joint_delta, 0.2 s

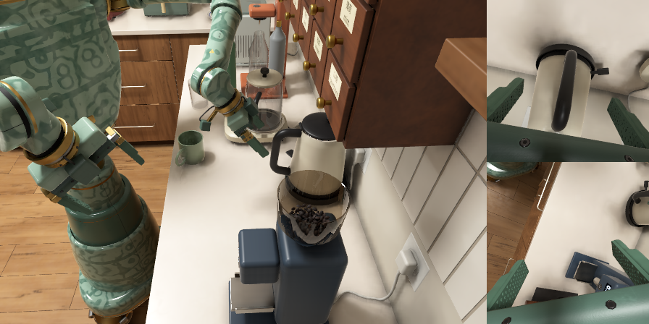R joints 102 31 -96 71 -89 92 -163, 551 -128 328, -2 42 -91, 11 90 41, 110. L joints 100 35 -120 97 85 -92 144, 549 281 184, 41 42 -81, -71 70 0, 110. Torso joints 460. Camera 1005 -283 759, -50 54 -68, 74 67 -1

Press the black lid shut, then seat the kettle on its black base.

R500500500500500500500501 L543487485560547462559500
